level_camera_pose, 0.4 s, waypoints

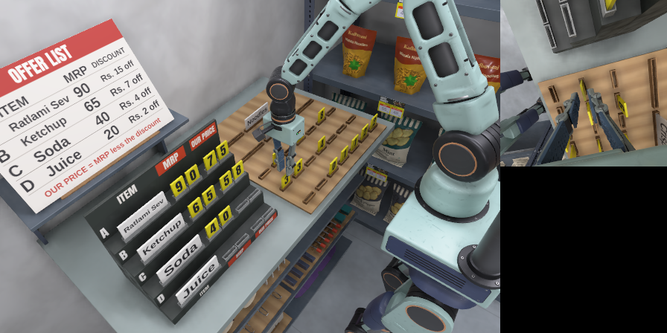R 31 751 745, 0 100 0, -76 0 65, 20. Base. Camera 847, -7 70 71, 100 10 0
R508688436500600500424500565020 B500500500

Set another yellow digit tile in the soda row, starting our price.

R508695436500600500424500565020
